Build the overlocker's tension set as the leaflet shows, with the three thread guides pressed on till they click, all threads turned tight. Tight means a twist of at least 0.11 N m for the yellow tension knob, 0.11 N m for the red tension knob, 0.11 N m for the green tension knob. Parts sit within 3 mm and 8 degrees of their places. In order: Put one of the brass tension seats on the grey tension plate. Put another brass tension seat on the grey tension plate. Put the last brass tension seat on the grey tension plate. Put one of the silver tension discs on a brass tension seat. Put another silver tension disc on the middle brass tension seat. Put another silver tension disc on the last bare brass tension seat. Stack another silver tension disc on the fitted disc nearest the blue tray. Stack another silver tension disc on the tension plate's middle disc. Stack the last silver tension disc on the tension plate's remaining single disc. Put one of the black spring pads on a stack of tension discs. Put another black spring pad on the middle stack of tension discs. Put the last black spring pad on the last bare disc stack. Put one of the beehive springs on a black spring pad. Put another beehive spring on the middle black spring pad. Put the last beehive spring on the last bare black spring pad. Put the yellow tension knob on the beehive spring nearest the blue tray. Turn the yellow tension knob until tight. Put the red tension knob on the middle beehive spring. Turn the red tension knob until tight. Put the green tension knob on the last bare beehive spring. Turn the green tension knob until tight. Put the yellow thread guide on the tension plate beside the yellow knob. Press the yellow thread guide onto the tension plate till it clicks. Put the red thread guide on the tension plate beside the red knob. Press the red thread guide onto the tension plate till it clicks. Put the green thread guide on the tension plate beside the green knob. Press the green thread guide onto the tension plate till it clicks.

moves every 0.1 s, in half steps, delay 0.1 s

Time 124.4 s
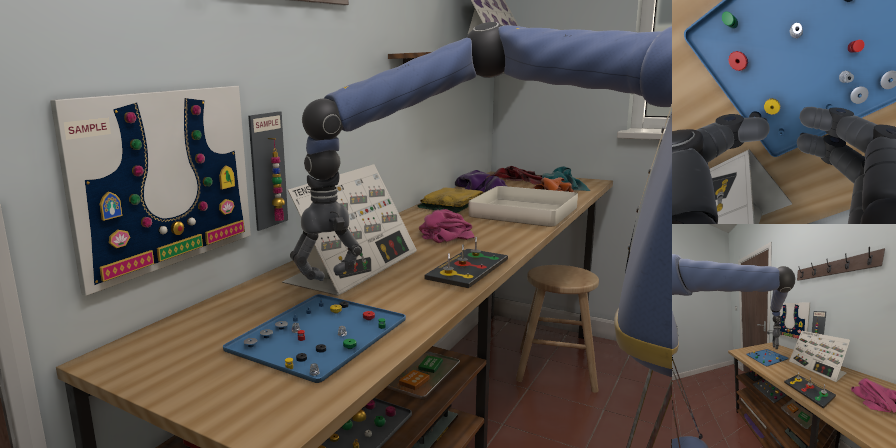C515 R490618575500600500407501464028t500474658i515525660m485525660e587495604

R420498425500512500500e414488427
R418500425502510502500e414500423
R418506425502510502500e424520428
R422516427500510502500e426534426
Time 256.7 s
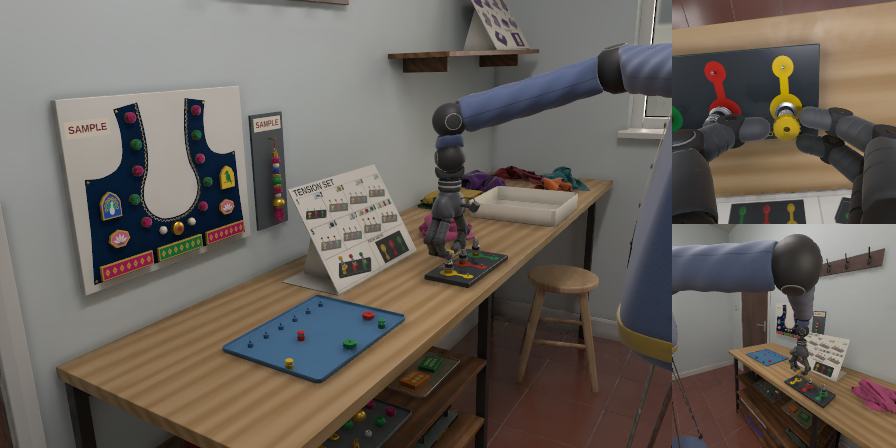C515 R573627636500600500436500423027t500475659i515524660m485524660e674509629

R500496498500408500500
R498496498500406500500e496488502
R498496498500406500500
R498498498500406500500
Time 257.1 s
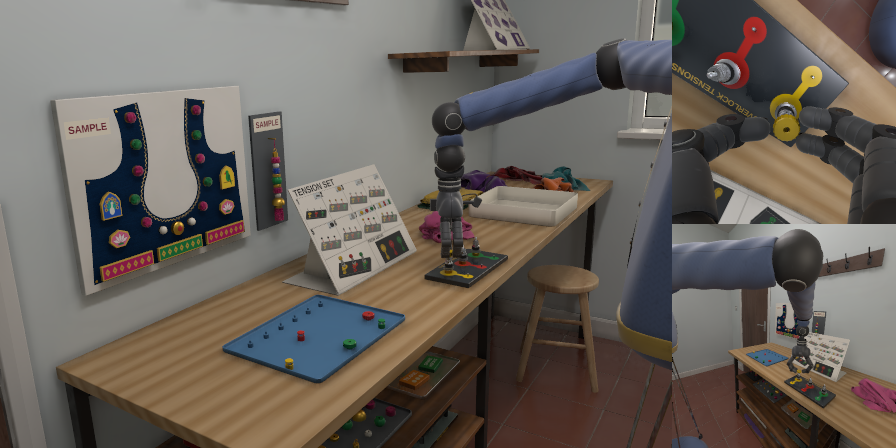C515 R572626636500600500503500400027t500475659i515524660m485524660e674506629

R498498496500406500500e494490500
R498494496500408500500
R498494496500408500500
R498494496500406500500e492486499
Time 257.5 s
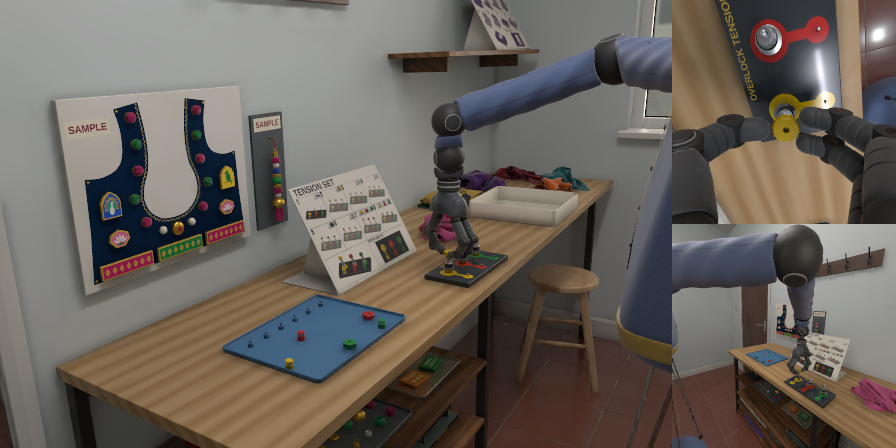C515 R572627636500600500567500426027t500475659i515524660m485524660e672503629

R498496496500404500500
R498496494500404500500
R500496494500402500500e494488500
R500496494498402500500
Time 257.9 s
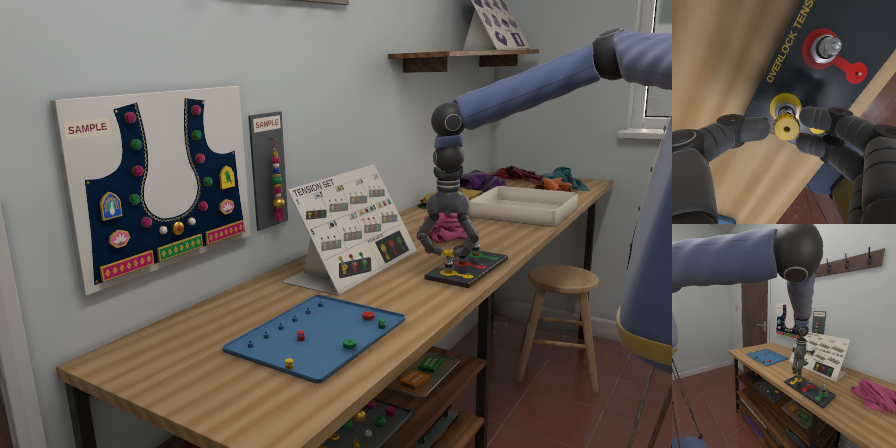C515 R571627635500600500600500490027t500475659i515524660m485524660e671500629

R502496496498402500500
R502498496500402500500e494490500
R502496496500404500500
R502496496500406500500e494486500
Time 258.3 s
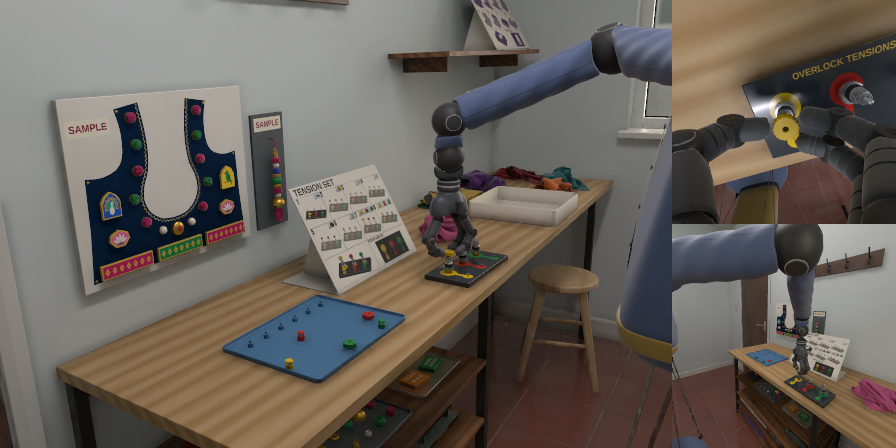C515 R572627635500600500585500553027t500475659i515524660m485524660e670497629

R504498496500408500500
R500496496500438502500
R500496496500476500500
hold
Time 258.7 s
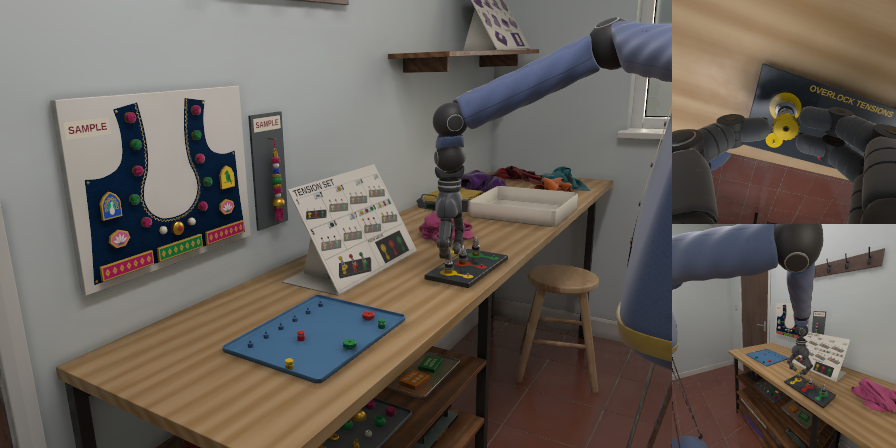C515 R572627634500600500538500593027t500475659i515524660m485524660e669494629

hold
hold
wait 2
R500496494
hold
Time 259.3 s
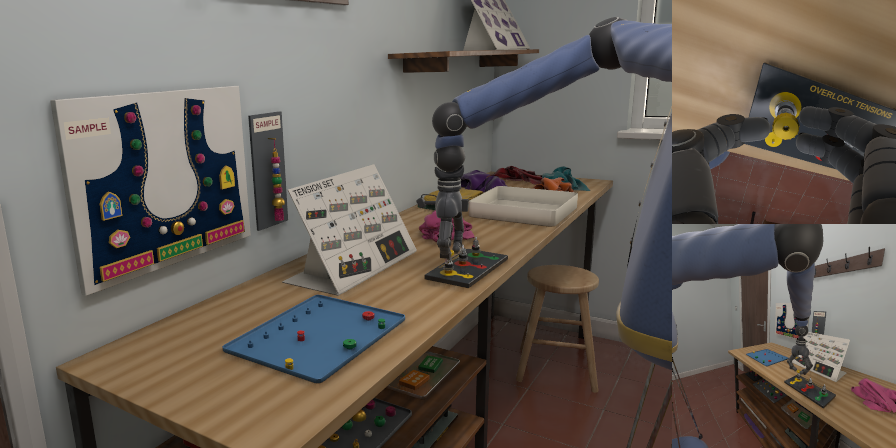C515 R572626634500600500536500593027t500475659i515524660m485524660e669494628

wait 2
Rt500505500i500495500m500495500
hold
Rt500505500i500495500m500495500
Rt500503500i500500499m500494500
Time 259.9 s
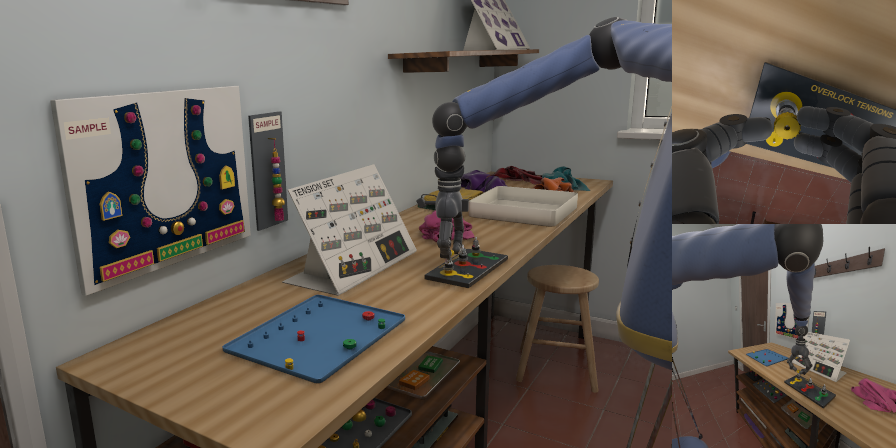C515 R572626634500600500536500593020t500478659i515521660m485521660e669494628

Rt500498500i500499500m500499500
Rt500500499i500497499m500499499
Rt500502498i500495498m500498498
Rt500501499i500497499
R498498498500516500500t500502499i500497499m500497499
R498496498500554500500t500502499i500496499e500506500
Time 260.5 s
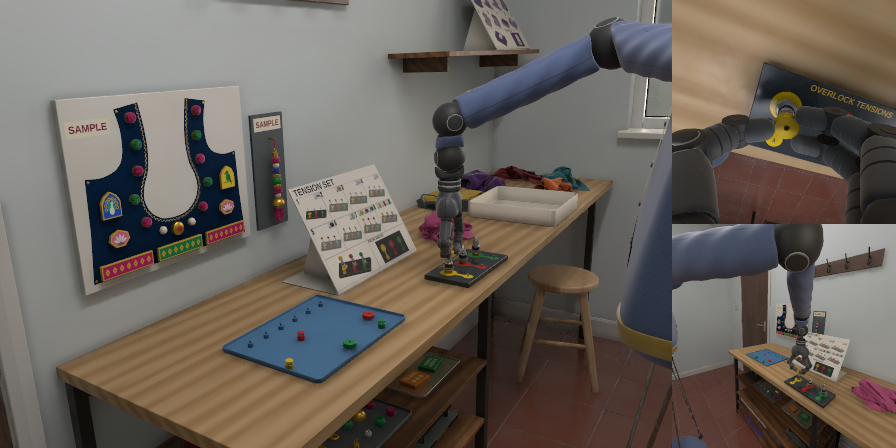C515 R572626634500600500536500593017t500479658i515520660m485518660e669494628

R498496498500584500500t500503499m500497499
R498496498502596500500m500496499
R498498498502598500500t500504498i500496498m500496498
R498498500500598500500i500495498m500495498e502518502
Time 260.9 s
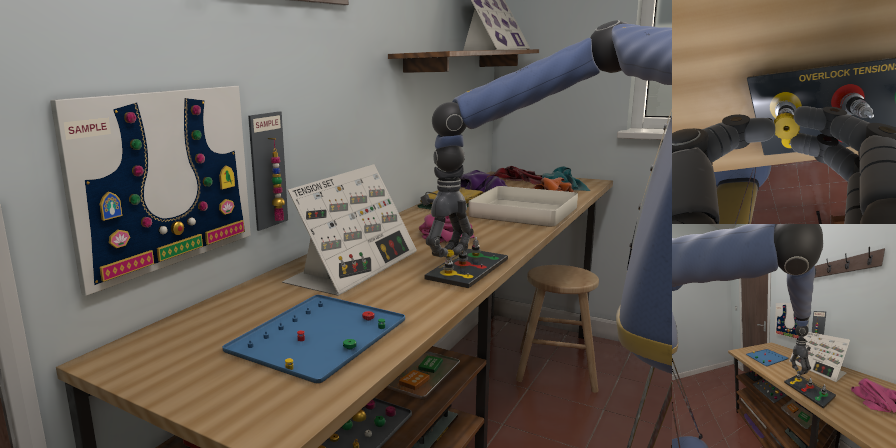C515 R572626634500600500574500568016t500480658i515519660m485518660e670496629

R500498500500598500500
R500496500502598500500
R500496500502598500500e504516500
R500498500500596500500i500496498m500496498
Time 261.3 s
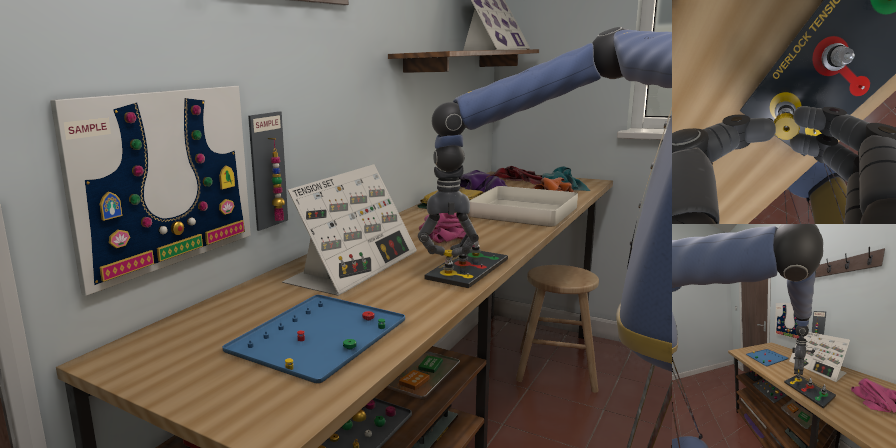C515 R572627635500600500599500490015t500480658i515518660m485517660e671500629

R500496500500596500500
R502498500500594500500e502516502
R502498500500594500500
R502498500500594498500
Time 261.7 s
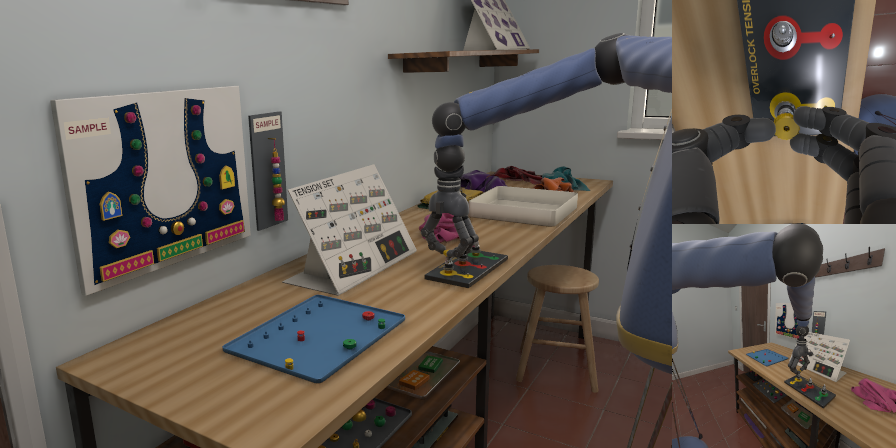C515 R572627635500600500567500426015t500480658i515518660m485517660e673503629

R504498498500594498500t500503499e502516500
R504498498500594500500
R504496498500594500500
R504498498500594500500
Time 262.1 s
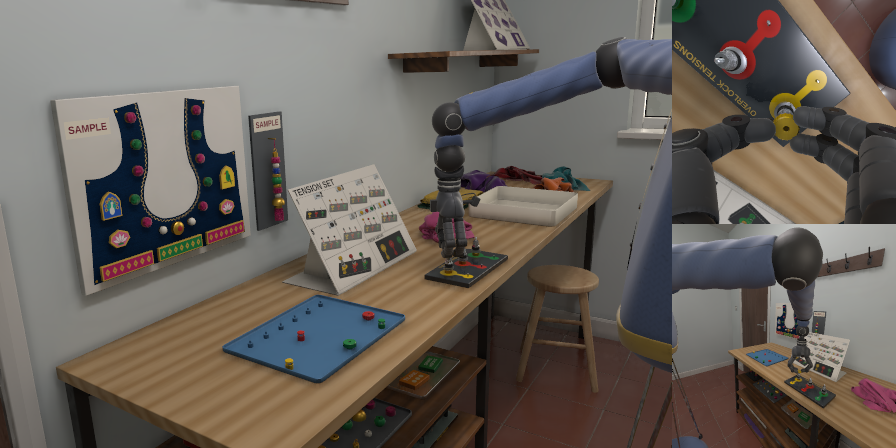C515 R572627636500600500511500401015t500480657i515518660m485517660e674506629

R504498496500592500500
R504498496500592498500e500506502
R504498496500594498500
R502498496500594500500
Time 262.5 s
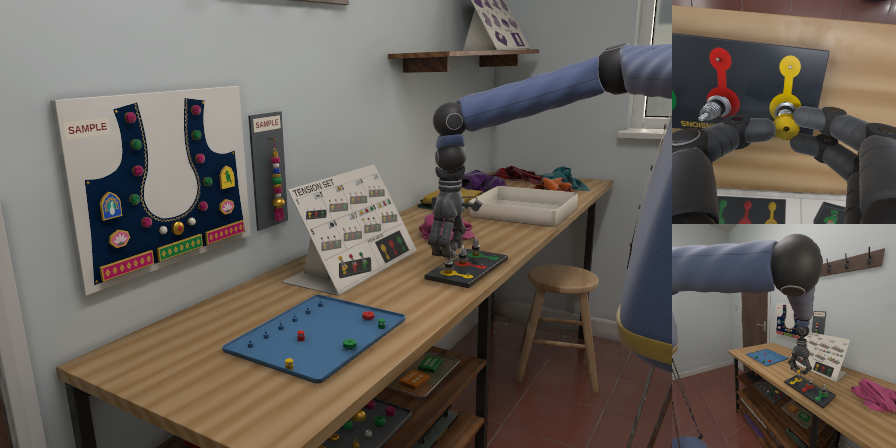C515 R573627636500600500436500423015t500480657i515518660m485518660e675508629

R502498496500594500500e504514500
R504498494500594500500
R502498494500594500500
R502498494500592500500e502510500
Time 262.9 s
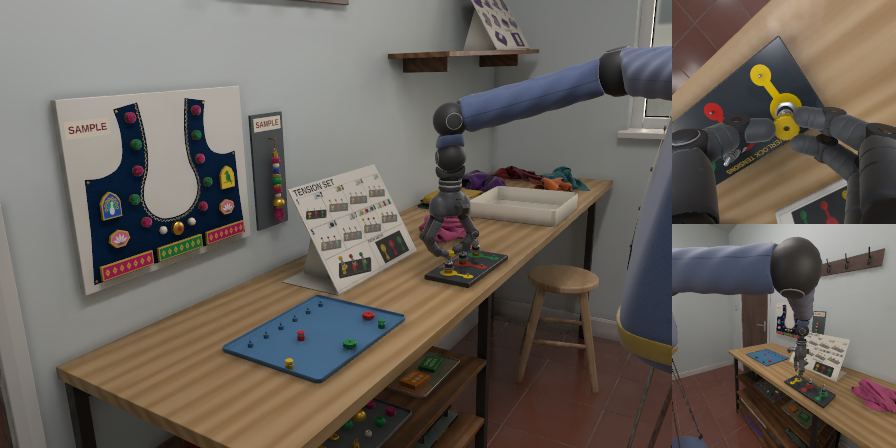C515 R573627635500600500401500484015t500480657i515519660m485518660e676511629

R502498494500592500500
R500498494502594500500
R500498494502594500500e500512500
R500498496500594500500
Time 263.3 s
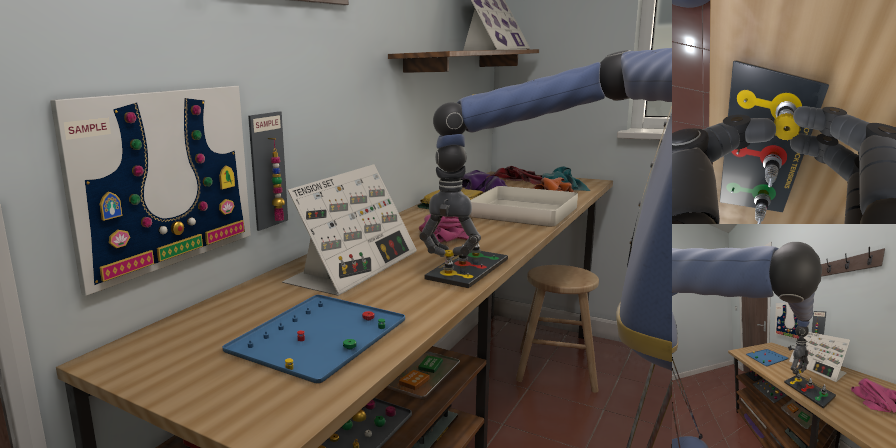C515 R573627635500600500415500553015t500480657i515519660m485518660e676513629

R498498496500594500500
R500498496500572500500
R500498496500534500500
hold
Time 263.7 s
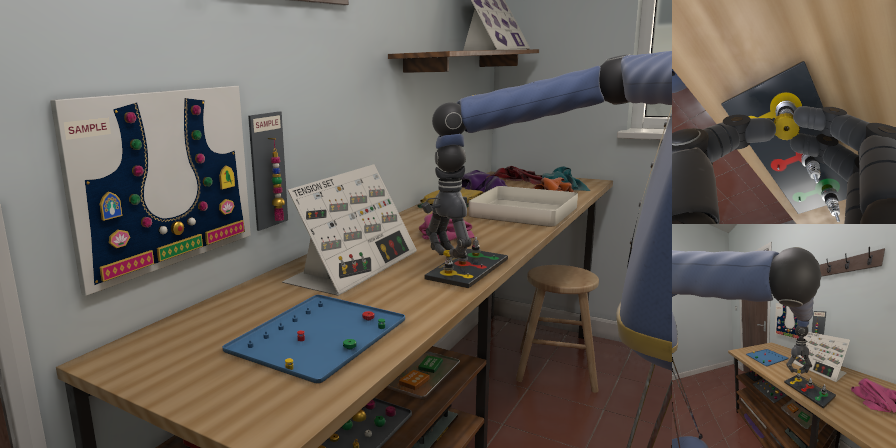C515 R573627635500600500465500594015t500480657i515519660m485518660e676515629

hold
Rt500502499i500497498m500497498
Rt500501500i500499500m500499500
Rt500499500i500501500m500501500
Rt500498500i500502500m500502500
Rt500496500i500503500m500503500
Rt500496500i500504500m500504500
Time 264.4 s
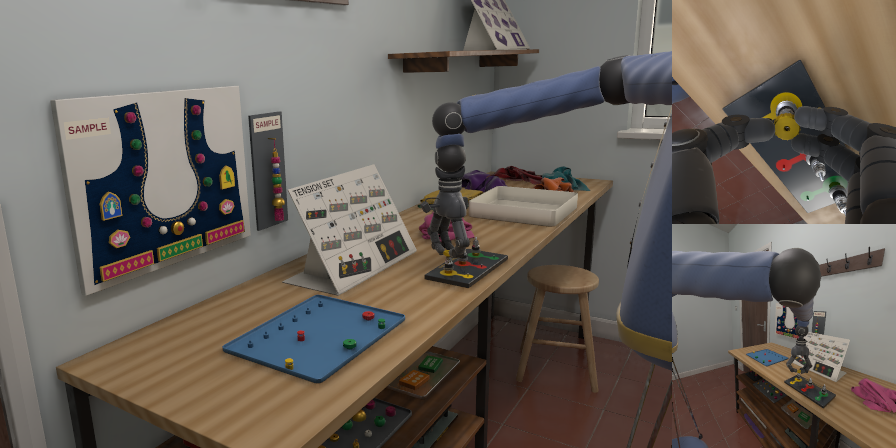C515 R573627635500600500468500595018t500479657i515520660m485519660e676516629

hold
Rt500499500
Rm500502500
Rt500499501
R500496498500494500500
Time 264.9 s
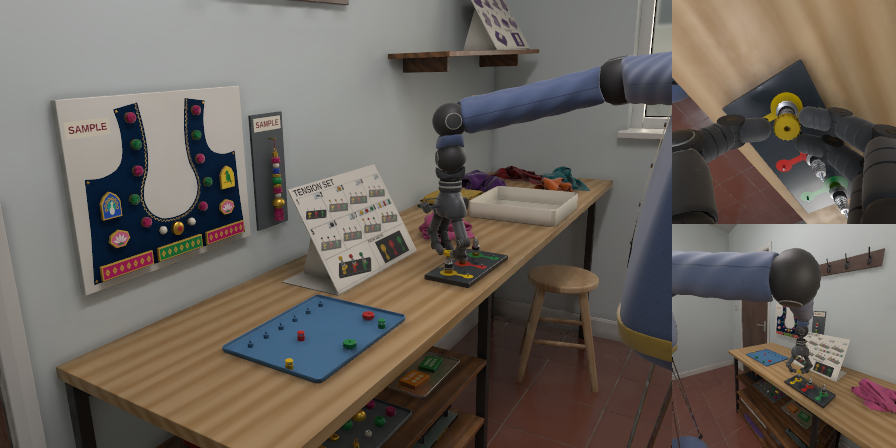C515 R573627635500600500468500595025t500475657i515524660m485523660e676516629

R500496498500460500500e500494500
R502496498500424500500
R502494498500410500500e498488500
R502494500500408500500
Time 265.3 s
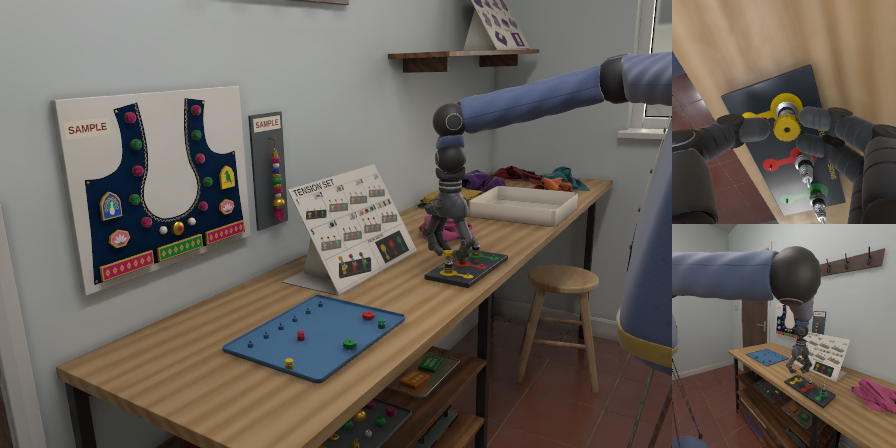C515 R573627635500600500449500586027t500474658i515524660m485524660e676515629

R500498500500406500500
R502500498500406500500
R500496500500406502500e500490502
R500496500500406500500
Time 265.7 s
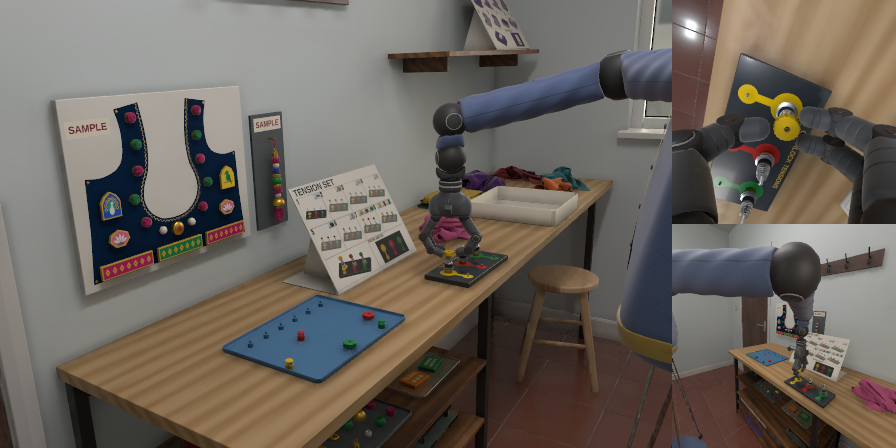C515 R573627635500600500403500523027t500474658i515524660m485524660e676512629

R500496500500408500500
R500496498500408500500e496490502
R500496500500406500500
R498496500500406500500
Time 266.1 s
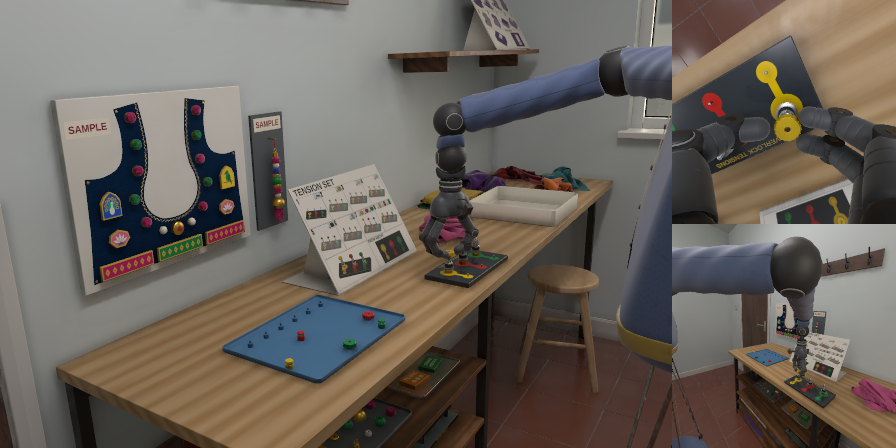C515 R573627636500600500408500462027t500474658i515524660m485524660e675510629

R498498498500406500500
R498496498500406500500e496488502
R498496498500408500500
R498496498500408500500
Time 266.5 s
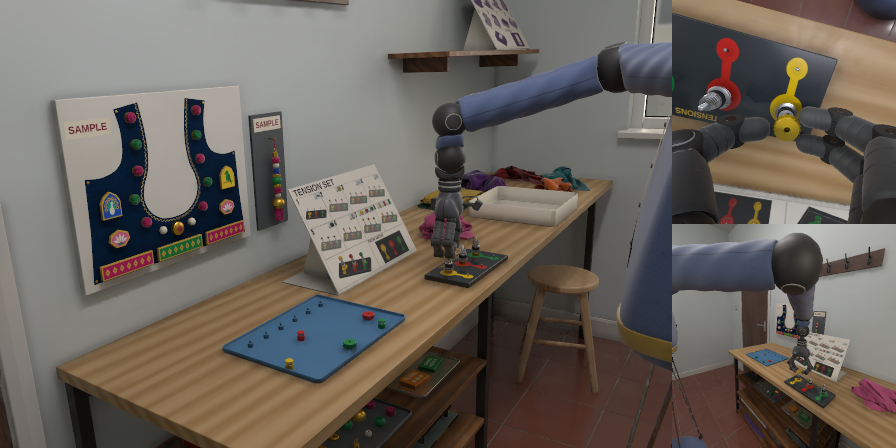C515 R573627636500600500464500407027t500474658i515524660m485524660e674507629

R498496498500406502500e496488500
R498496498500406502500
R498496496500406500500
R498496496500406500500
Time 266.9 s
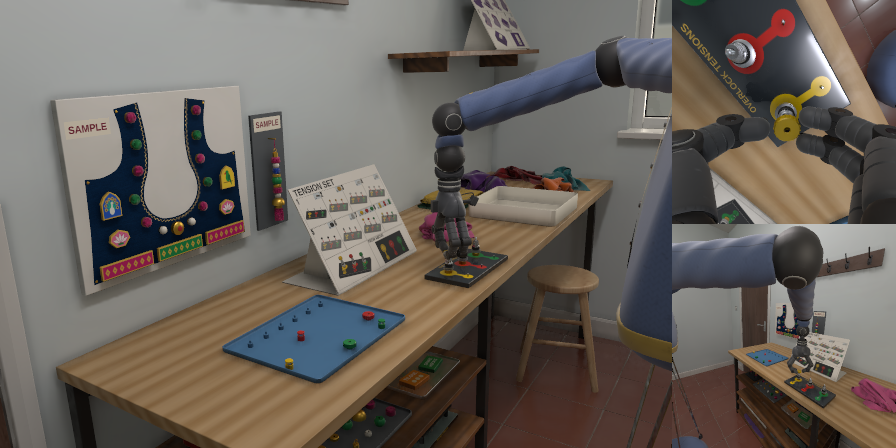C515 R572627636500600500534500406027t500474658i515524660m485524660e673504629

R498496496500408500500e490486499
R498496496500406500500
R498496494502404500500
R500496494500404500500e492488499
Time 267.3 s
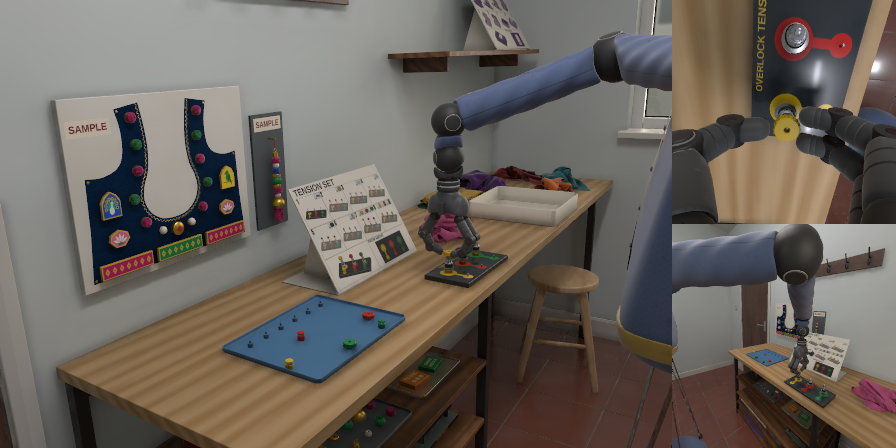C515 R572627636500600500583500444027t500474658i515524660m485524660e671501629

R500496494500402500500
R500496496500402502500
R502498496500402500500e494488500
R502496496500404500500
